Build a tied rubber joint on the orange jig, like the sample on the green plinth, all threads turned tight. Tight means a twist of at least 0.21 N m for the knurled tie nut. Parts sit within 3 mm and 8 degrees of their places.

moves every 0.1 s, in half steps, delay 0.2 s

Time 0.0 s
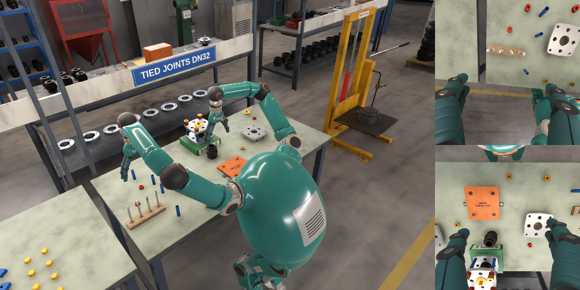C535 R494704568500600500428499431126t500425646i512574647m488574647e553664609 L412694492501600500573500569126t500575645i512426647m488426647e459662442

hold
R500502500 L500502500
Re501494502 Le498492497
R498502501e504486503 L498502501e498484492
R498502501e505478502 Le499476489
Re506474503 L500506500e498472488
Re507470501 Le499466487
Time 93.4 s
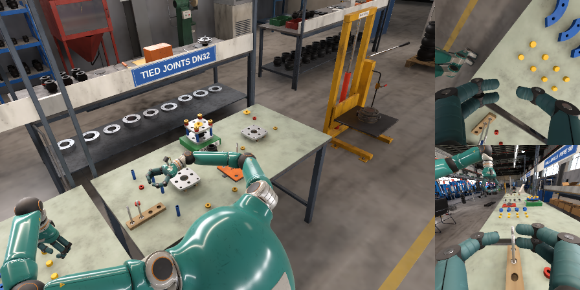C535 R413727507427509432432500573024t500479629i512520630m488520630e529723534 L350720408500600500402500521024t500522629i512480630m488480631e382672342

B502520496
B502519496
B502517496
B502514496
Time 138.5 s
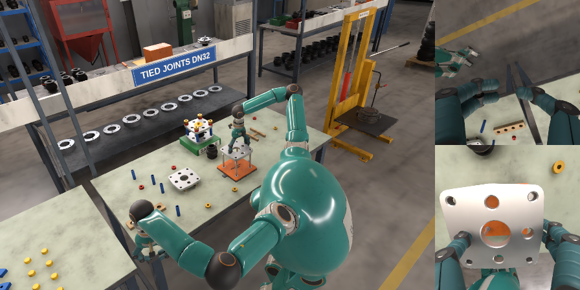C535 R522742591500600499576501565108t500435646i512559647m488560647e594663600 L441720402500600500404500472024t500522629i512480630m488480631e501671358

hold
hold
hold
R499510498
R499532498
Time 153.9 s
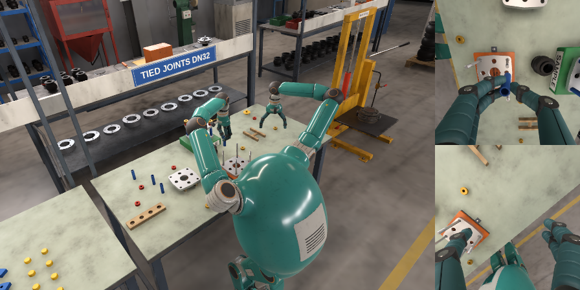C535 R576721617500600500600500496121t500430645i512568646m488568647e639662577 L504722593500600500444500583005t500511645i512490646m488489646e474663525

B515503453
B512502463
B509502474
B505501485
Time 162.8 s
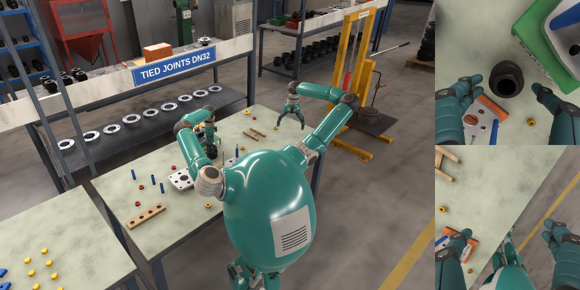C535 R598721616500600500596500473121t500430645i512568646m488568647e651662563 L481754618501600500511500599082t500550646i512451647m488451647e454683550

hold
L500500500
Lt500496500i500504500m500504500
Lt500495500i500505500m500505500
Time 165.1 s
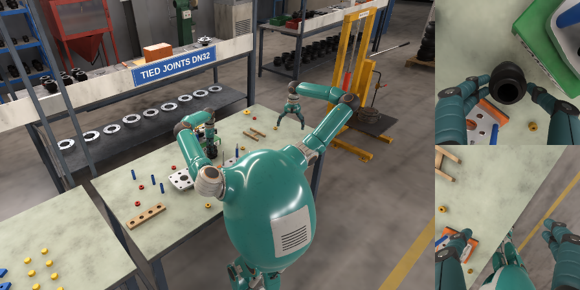C535 R598721616500600500596500473121t500430645i512568646m488568647e651662563 L481755618500600500512500599060t500540645i512463647m488463646e454684550

L552424458500530500500
L554428454500532500500
L556432453500534500500
L558434452500534500500t500494500i500505500m500504500
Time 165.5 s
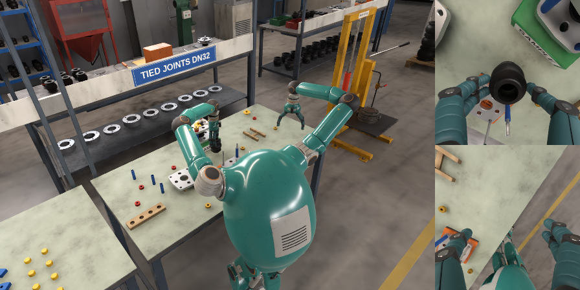C535 R598721616500600500596500473121t500430645i512568646m488568647e651662563 L489740611500600500527500596059t500540645i512464646m488463646e453674546

L563448449500536500500
L567470447500538500500e514472492
L561512450497536499500e512490500
L556550453499534498500
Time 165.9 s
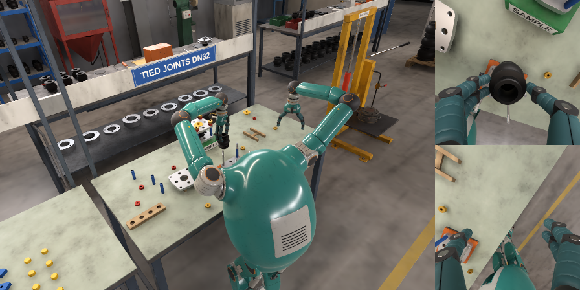C535 R598721616500600500596500473121t500430645i512568646m488568647e651662563 L502726601500600501551500586058t500539646i512464647m488464646e454665543

L545574461499528498500
L536570471500522500500
L525556479500514500500
L517536486500508500500
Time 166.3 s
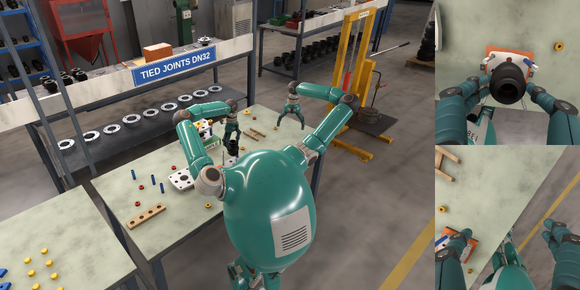C535 R598721616500600500596500473121t500430645i512568646m488568647e651662563 L514735591500600500571500570058t500539646i512464647m488464646e456666544

L508516493500504500500t500494499i500506499m500505500
L504508495
L502504499499502498500
hold
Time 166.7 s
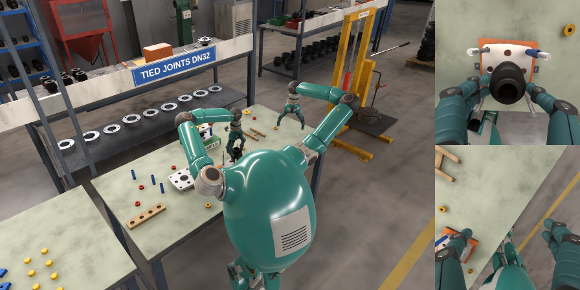C535 R598721616500600500596500473121t500430645i512568646m488568647e651662563 L518743588500600500576500565057t500539646i512465647m488464647e458670547

L500498500500500500500
hold
hold
hold
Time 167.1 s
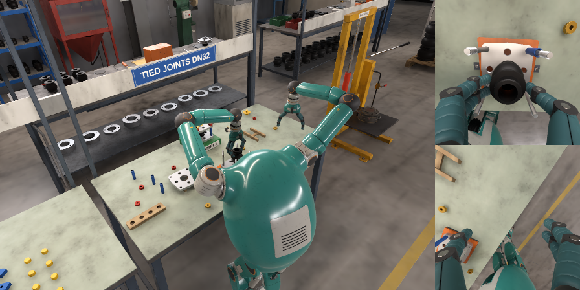C535 R598721616500600500596500473121t500430645i512568646m488568647e651662563 L518744588500600500577500564056t500538646i512465647m488465647e457670547

L496512500498500497500
L494524501495500496500
L494526501495500496500
L498522501
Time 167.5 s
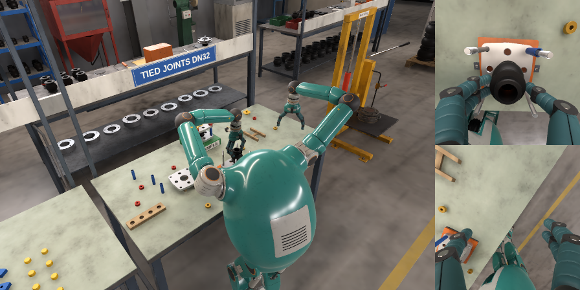C535 R598721616500600500596500473121t500430645i512568646m488568647e651662563 L518745588501600499577500564056t500538646i512465647m488465647e457671547

L500518500
L500516500
L500514500
L500514500
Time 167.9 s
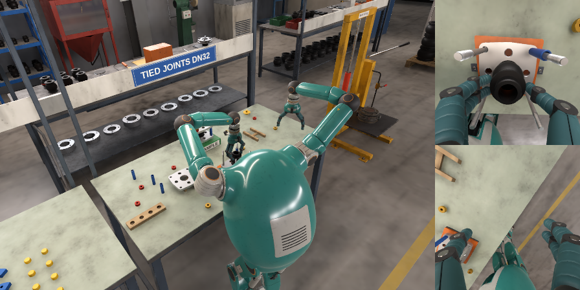C535 R598721616500600500596500473121t500430645i512568646m488568647e651662563 L517750588503600497577500564056t500538646i512465647m488465647e456674548

L500506500
L500502500
hold
hold
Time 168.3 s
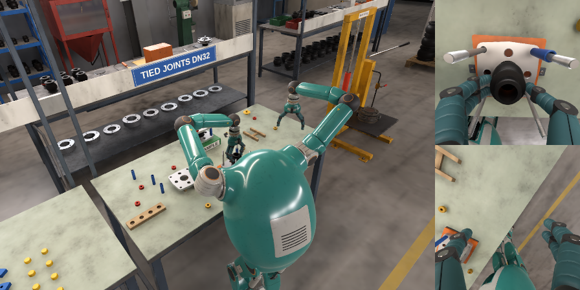C535 R598721616500600500596500473121t500430645i512568646m488568647e651662563 L517753588503600497577500564056t500538645i512465647m488465647e456676549

hold
Lt500497500i500502500m500502500
Lt500501500i500500501m500500501
Lt500502500i500498500m500498500
Lt500503500i500497500m500497500
Lt500504500i500496500m500496500
Lt500508500i500491500m500491500
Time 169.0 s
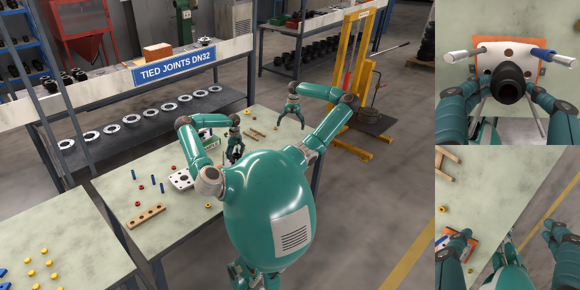C535 R598721616500600500596500473121t500430645i512568646m488568647e651662563 L517753588503600497577500564059t500540646i512464647m488464647e456676549

Lt500509500i500489500m500489500
Lt500506500
hold
hold
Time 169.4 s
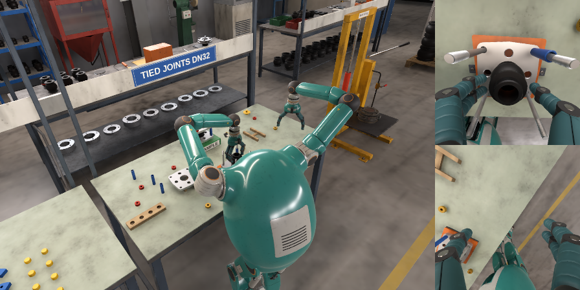C535 R598721616500600500596500473121t500430645i512568646m488568647e651662563 L517753588503600497577500564076t500548646i512455647m488455647e456676549

hold
hold
L500470500
L495440498t500495500i500504500m500503500
L478422489500494500500t500487500i500511500m500511500
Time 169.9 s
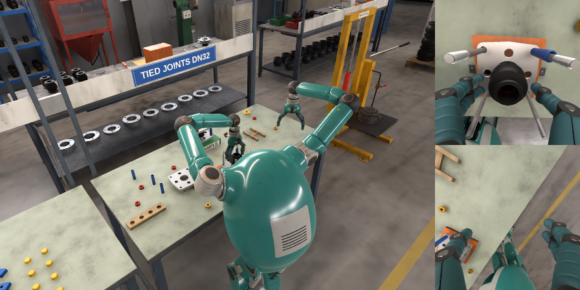C535 R598721616500600500596500473121t500430645i512568646m488568647e651662563 L517752588503600497577500564080t500549646i512452647m488452647e456676549

L455424477498488501500i500511500e462452460
L422446463500482500500i500512500m500511500e437458444
L395476451501476502500t500489500i500512500m500512500
L383496446499472503500t500488500i500512500m500512500
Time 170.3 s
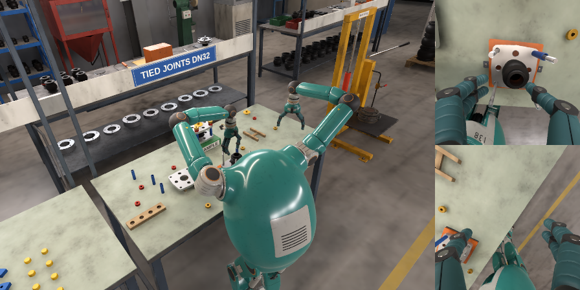C535 R598721616500600500596500473121t500430645i512568646m488568647e651662563 L511736584503600498573500569060t500538646i512461647m488461647e451668543

L382506444498472501500t500489500i500511500m500512500
L385514445500472500500t500491498i500508498m500508498
L387522444501472502500t500497499i500503499m500504499e426506404
L387526444499472503500t500489497i500508498m500509498e438508404
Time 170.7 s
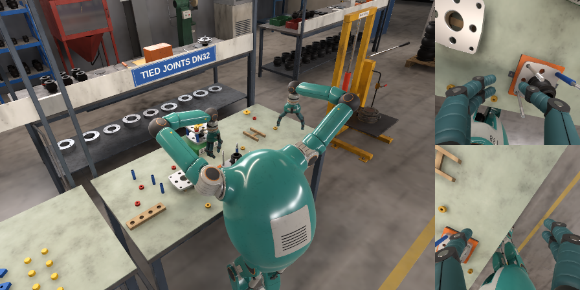C535 R598721616500600500596500473121t500430645i512568646m488568647e651662563 L486736573503600499557499582035t500526646i512474647m488473647e432665526

L387526444499472503500t500481493i500514496m500515496
L386526447499472503500t500498500i500502500m500502500
L386526447499472503500t500508503i500496502m500495502
L385526445499472503500
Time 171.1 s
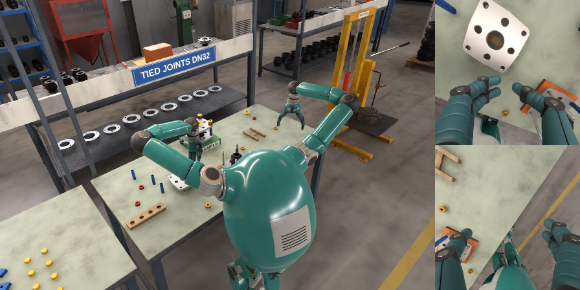C535 R598721616500600500596500473121t500430645i512568646m488568647e651662563 L461741560502600500539499592011t500512641i512484644m488485644e417668505

L387526444499472503500m500495501e480518401
L394524449499474503500
L405520457499478503500t500501500i500499500
L428518465499484503500
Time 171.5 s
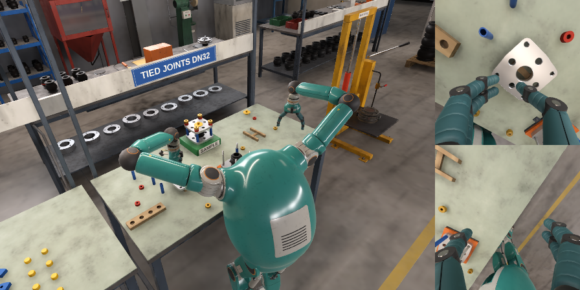C535 R598721616500600500596500473121t500430645i512568646m488568647e651662563 L437747548501600500518500598029t500524646i512478647m488477647e410673483

L453512478499490503500
L476504490501494502500
L491502496
L497500499
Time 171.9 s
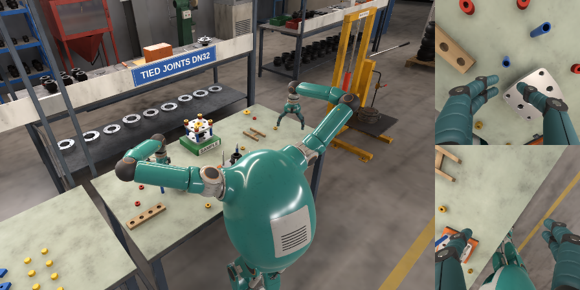C535 R598721616500600500596500473121t500430645i512568646m488568647e651662563 L423750542500600500508500600030t500524646i512477647m488477646e409676471

hold
hold
hold
L485514502
L471526502
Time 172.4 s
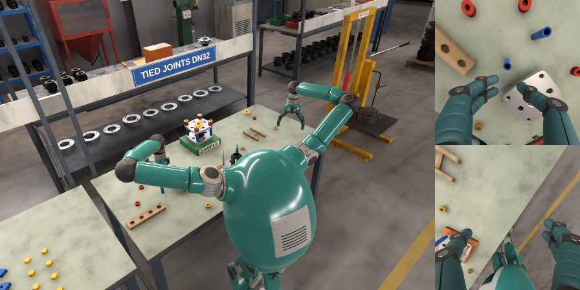C535 R598721616500600500596500473121t500430645i512568646m488568647e651662563 L422750542500600500507500600030t500524646i512477647m488477646e409677469

L469532501
L474532503
L485530502
L496526500
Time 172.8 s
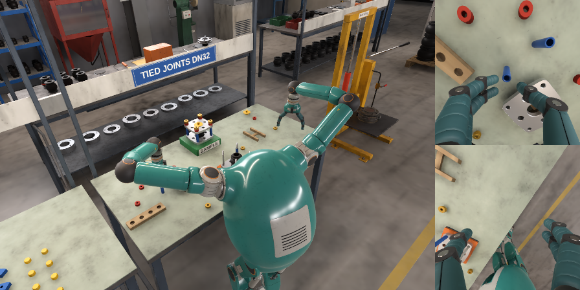C535 R598721616500600500596500473121t500430645i512568646m488568647e651662563 L417756542500600500507500600030t500524646i512477647m488477646e408678470

L500524500
L500520500
L500512500
L500504500
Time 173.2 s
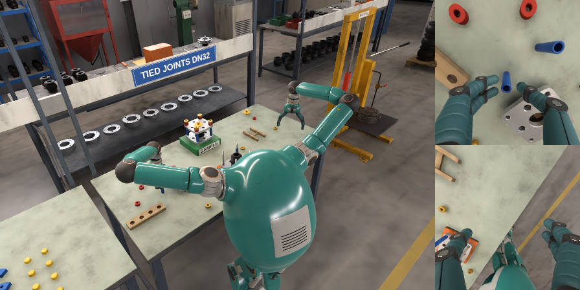C535 R598721616500600500596500473121t500430645i512568646m488568647e651662563 L416761542500600500507500600030t500524646i512477647m488477646e408679471

hold
Lt500495500i500505500m500504500
Lm500505500
Lt500495500i500505500
Lt500495500i500505500m500505500
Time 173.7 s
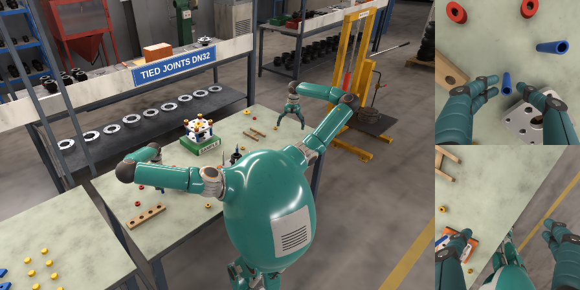C535 R598721616500600500596500473121t500430645i512568646m488568647e651662563 L416762542500600500507500600026t500522646i512479647m488478646e408680472

Lt500495500i500505500m500505500
Lt500495500i500505500m500505500
Lt500495500i500506500m500505500
Lt500496500m500505500
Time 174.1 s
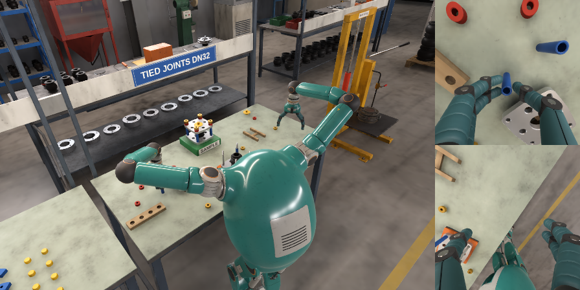C535 R598721616500600500596500473121t500430645i512568646m488568647e651662563 L416762542500600500507500600015t500516646i512485647m488484647e408680472

Lt500494497i500505498m500504498
Lt500483491i500513494m500512494
Lt500475486i500518491m500518491
Lt500479489i500516492m500516493
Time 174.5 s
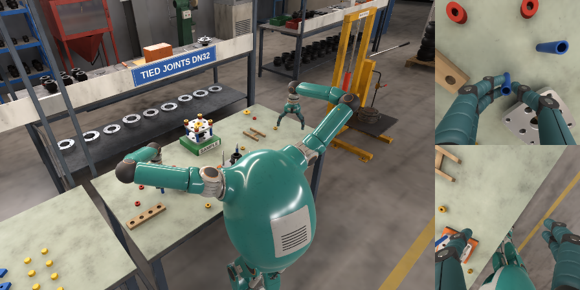C535 R598721616500600500596500473121t500430645i512568646m488568647e651662563 L416762542500600500507500600008t500513645i512488647m488488646e408680472

Lt500478488i500518491m500517492
Li500519491m500518492
hold
L501496502t500478487i500518491
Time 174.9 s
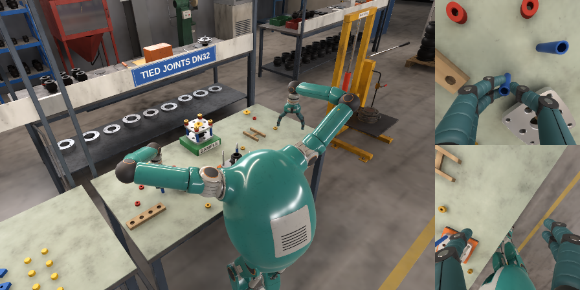C535 R598721616500600500596500473121t500430645i512568646m488568647e651662563 L416762542500600500507500600004t500510644i512489646m488489645e408680472

L506472503
L519444510500504500500
L551434526498512501500e505476522
L583438543498518501500t500477487i500519490m500518491e507472553
L603448553499522498500e510472572
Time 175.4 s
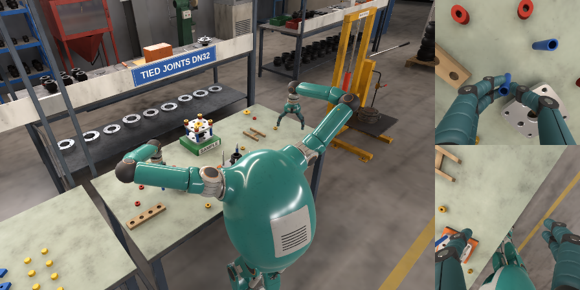C535 R598721616500600500596500473121t500430645i512568646m488568647e651662563 L418756543500600501508499600004t500510644i512489646m488489645e408678471

L608458554499526498500m500519491e515474585
L611466555500526500500e521474591
L612468557500526500500e530470595
L612468557501526497500
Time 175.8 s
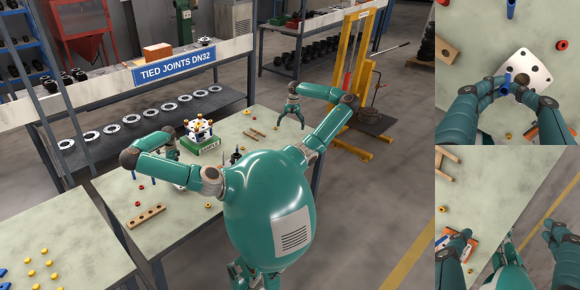C535 R598721616500600500596500473121t500430645i512568646m488568647e651662563 L438745554500600500524500597004t500510644i512489646m488489645e410672486

L612466557501524497500
L609468556499524498500
L609468556500526500500e566476594
L612468557502526499500e570476585
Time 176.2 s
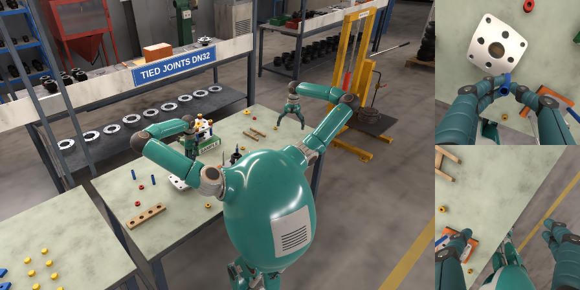C535 R598721616500600500596500473121t500430645i512568646m488568647e651662563 L462737566500600500542500591004t500510644i512489646m488489645e418667506

L612468557502524499500e575484582
L603470553502524499500e576488572
L591474548500522500500
L567480534499516498500
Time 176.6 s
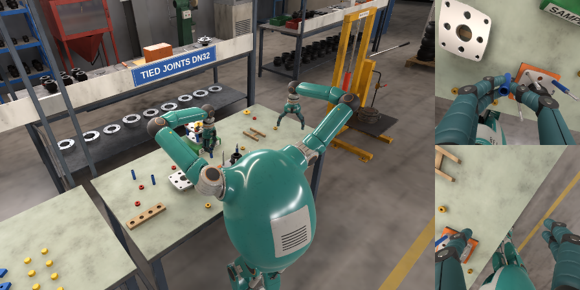C535 R598721616500600500596500473121t500430645i512568646m488568647e651662563 L486730578500600500558500581004t500510644i512489646m488489645e433662526

L541486521502510499500
L519494510
L510498506502502499500
hold
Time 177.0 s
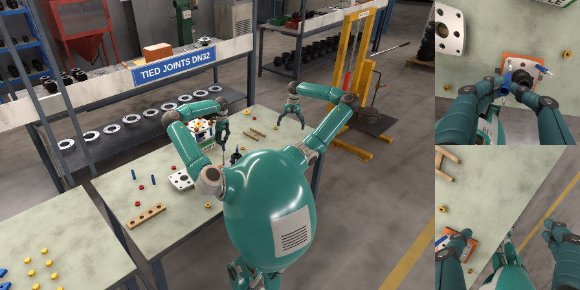C535 R598721616500600500596500473121t500430645i512568646m488568647e651662563 L501726586500600499568501573004t500510644i512489646m488489645e446661536

L503500501
hold
hold
hold
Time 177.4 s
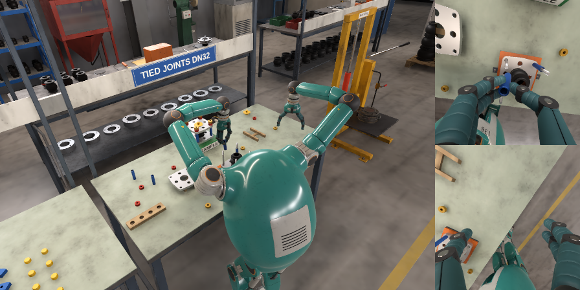C535 R598721616500600500596500473121t500430645i512568646m488568647e651662563 L502726587500600500569500573004t500510644i512489646m488489645e447661537

L490508510493500504500
L483516519489500509500
L485520518489500509500
L490520510494500506500
L496518505497500504500
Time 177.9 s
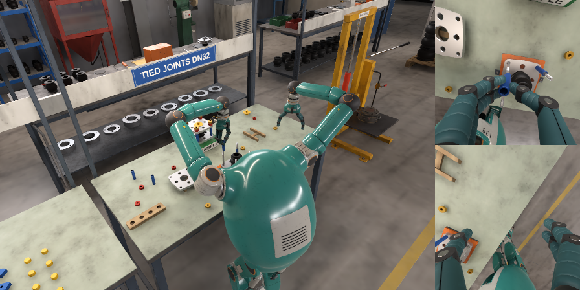C535 R598721616500600500596500473121t500430645i512568646m488568647e651662563 L500728589496600495569506572004t500510644i512489646m488489645e449663539

L498518501
L500512500
hold
hold
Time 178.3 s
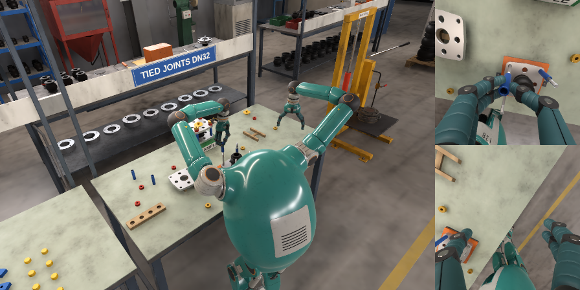C535 R598721616500600500596500473121t500430645i512568646m488568647e651662563 L499732590494600492569509572004t500510644i512489646m488489645e450665541

hold
L500522500
L500548500
L499568498
L500574500
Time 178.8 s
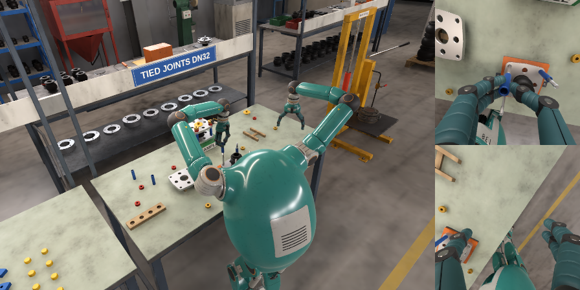C535 R598721616500600500596500473121t500430645i512568646m488568647e651662563 L499733590494600493569509572004t500510644i512489646m488489645e450666542

L500572500e501530513
L500562500e501524511
L499544498
L499530498
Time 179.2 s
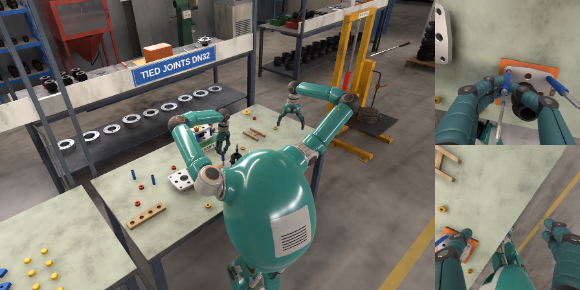C535 R598721616500600500596500473121t500430645i512568646m488568647e651662563 L499749590494600492569509572004t500510644i512489646m488489645e450673545

L500514500
hold
hold
Li500519491
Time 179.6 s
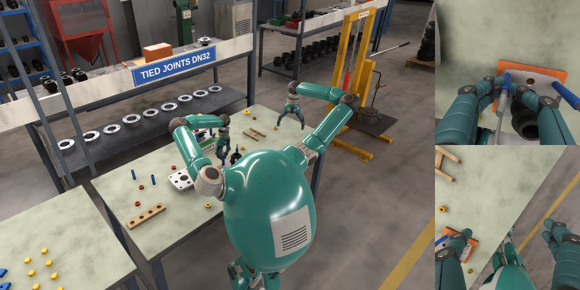C535 R598721616500600500596500473121t500430645i512568646m488568647e651662563 L499755590494600493569509572004t500510644i512490646m488489645e450676546

Lt500484491i500513494m500513494
Lt500500499i500500499m500500499
Lt500511502i500491501m500491501
Lt500512502i500489501m500490501
Lt500513502i500489501m500490501
Lt500506501i500494501m500495501
Lt500501500i500499500m500499500
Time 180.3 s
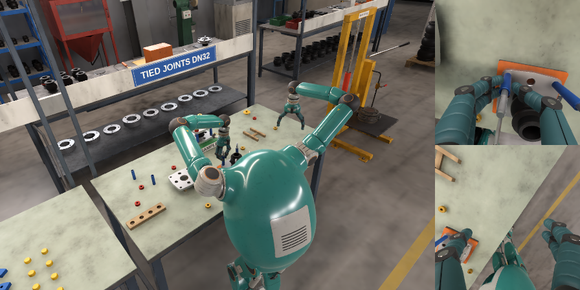C535 R598721616500600500596500473121t500430645i512568646m488568647e651662563 L499756590494600493569509572017t500517645i512483646m488483646e450676546

hold
hold
L500472500
L497442499t500502500i500499500m500499500
L489420497500496500500
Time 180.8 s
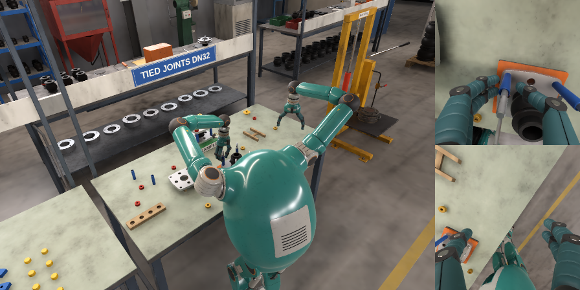C535 R598721616500600500596500473121t500430645i512568646m488568647e651662563 L499756590494600493569509572027t500523646i512478647m488478646e450676546

L473418492500492500500
L436442480502484499500i500499500m500499500
L401472470501474497500e427476435
L382498465501468497500e419492428
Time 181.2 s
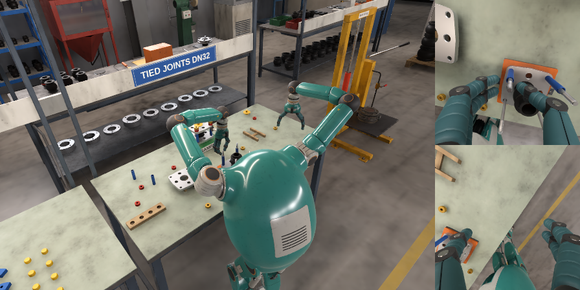C535 R598721616500600500596500473121t500430645i512568646m488568647e651662563 L496741589494600493566509574029t500524646i512478647m488478646e447669541

L382510465503468498500e422500425
L383520462503470501500
L386516463503470501500
L384518464502468499500
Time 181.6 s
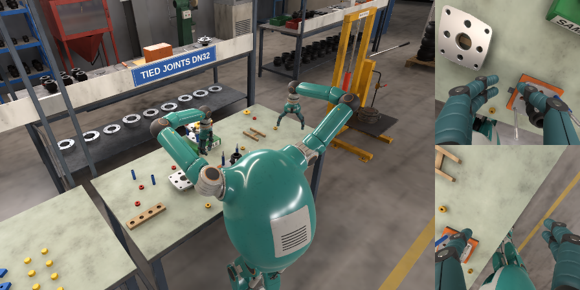C535 R598721616500600500596500473121t500430645i512568646m488568647e651662563 L473738582498600494549506587030t500524646i512477647m488477647e431667526

L383520462502468499500
L384522464503468501500
L385522466503470501500e466512427
L384524464503470501500
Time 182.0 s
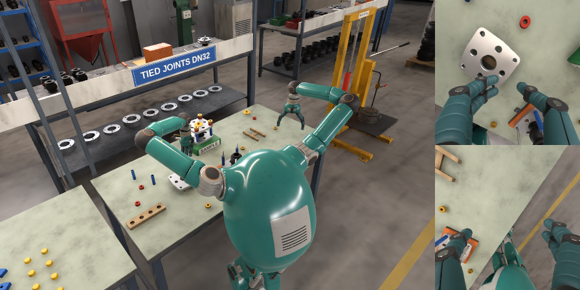C535 R598721616500600500596500473121t500430645i512568646m488568647e651662563 L448742574500600496528504596030t500524646i512477647m488477647e418670509

L387522465503470501500
L394522465503470501500
L406520470504474503500
L431514479501482502500
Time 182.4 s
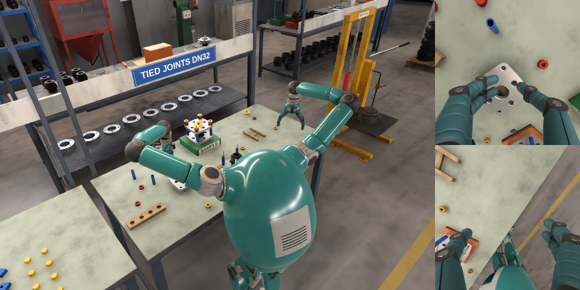C535 R598721616500600500596500473121t500430645i512568646m488568647e651662563 L424747566501600498505502600030t500524646i512477647m488477647e411674495

L456508486501488502500
L478504494
L490502499
hold
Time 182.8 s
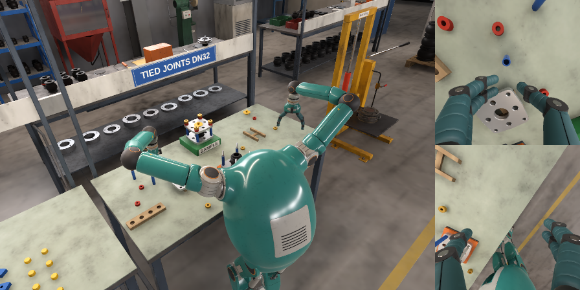C535 R598721616500600500596500473121t500430645i512568646m488568647e651662563 L408750561501600500490500600030t500524646i512477647m488477647e409677488

L500500500
hold
L500500500500498500500
hold
hold
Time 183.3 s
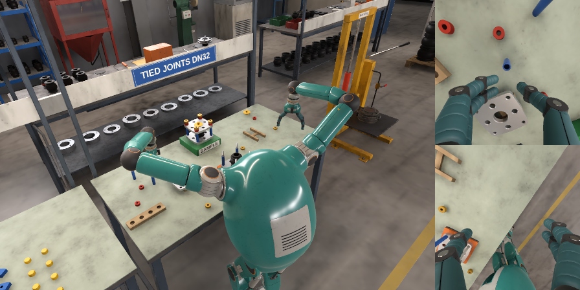C535 R598721616500600500596500473121t500430645i512568646m488568647e651662563 L407751561500600500490500599030t500524646i512477647m488477647e409677488

L486514496
L472526495
L469532497e498508505
L477530499e499504507
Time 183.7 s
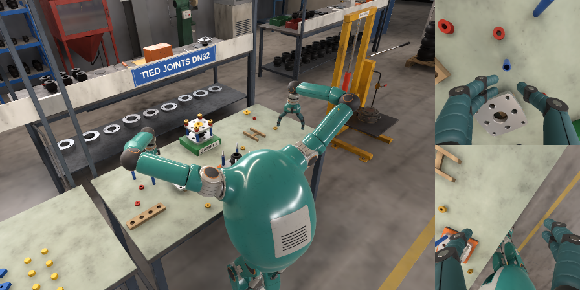C535 R598721616500600500596500473121t500430645i512568646m488568647e651662563 L406752561500600500489500599030t500524646i512477647m488477647e409677487

L487528498
L496526497
L500524500
L500520500
